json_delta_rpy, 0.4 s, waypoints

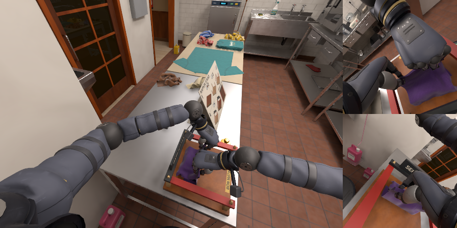R 387 -28 115, 1 13 -99, 12 98 13, 0, tips 15 38 125, 16 52 126, 7 45 63, -10 43 56, -22 42 51. L 494 -44 130, 1 12 -99, 12 99 12, 0, tips 15 -36 126, 17 -50 125, 6 -45 63, -10 -43 56, -22 -42 51. Base. Head 14 45. Camera 129 20 695, 69 17 -71, 24 -97 0

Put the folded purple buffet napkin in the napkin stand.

{"right": {"position": {"x": -6.1, "y": -51.9, "z": -40.0}, "rotation": {"roll": 6.0, "pitch": -0.7, "yaw": 0.0}, "thumb": {"thumb_x": 2.8, "thumb_y": 24.5, "thumb_z": -9.7}, "index": {"index_x": 4.8, "index_y": -23.5, "index_z": -10.6}, "middle": {"middle_x": 0.0, "middle_y": -0.2, "middle_z": 0.1}, "ring": {"ring_x": -0.2, "ring_y": 0.3, "ring_z": -0.3}, "little": {"little_x": 0.7, "little_y": -0.8, "little_z": 0.3}}, "left": {"position": {"x": -6.4, "y": -51.8, "z": -44.3}, "rotation": {"roll": 6.2, "pitch": -1.0, "yaw": -0.1}, "thumb": {"thumb_x": 1.1, "thumb_y": -16.2, "thumb_z": -5.0}, "index": {"index_x": 1.9, "index_y": 14.1, "index_z": -5.0}, "middle": {"middle_x": 0.0, "middle_y": 0.3, "middle_z": 0.6}, "ring": {"ring_x": -0.5, "ring_y": 0.5, "ring_z": 0.1}, "little": {"little_x": 0.6, "little_y": 0.8, "little_z": 0.3}}, "base": {"forward": -0.1, "left": 0.0, "turn_left": 0.0}}
